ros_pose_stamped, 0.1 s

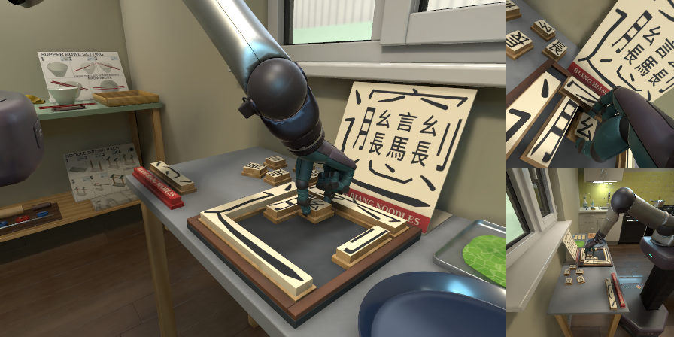R 528 -165 41, 0 0 -100, 100 0 0, 23, tips 16 20 124, 15 71 125, 6 45 63, -10 42 56, -22 42 51. Base. Camera 146 -486 288, 56 75 -35, 80 -60 -1
pose: {position: {x: 0.5284, y: -0.1654, z: 0.0407}, orientation: {x: 0.706, y: 0.708, z: 0.000, w: 0.000}}
gripper: {position: 0.0228}
thumb: {thumb_x: 0.0157, thumb_y: 0.0202, thumb_z: 0.1242}
index: {index_x: 0.0149, index_y: 0.0714, index_z: 0.1253}
middle: {middle_x: 0.0065, middle_y: 0.0447, middle_z: 0.0628}
ring: {ring_x: -0.0104, ring_y: 0.0424, ring_z: 0.0561}
little: {little_x: -0.0220, little_y: 0.0416, little_z: 0.0510}
base: {forward: 0.0000, left: 0.0000, turn_left: 0.000}

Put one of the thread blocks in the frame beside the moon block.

pose: {position: {x: 0.5285, y: -0.1563, z: 0.0357}, orientation: {x: 0.706, y: 0.708, z: 0.000, w: 0.001}}
gripper: {position: 0.0074}
thumb: {thumb_x: 0.0172, thumb_y: 0.0329, thumb_z: 0.1222}
index: {index_x: 0.0158, index_y: 0.0590, index_z: 0.1232}
middle: {middle_x: 0.0065, middle_y: 0.0447, middle_z: 0.0627}
ring: {ring_x: -0.0106, ring_y: 0.0426, ring_z: 0.0559}
little: {little_x: -0.0216, little_y: 0.0415, little_z: 0.0509}
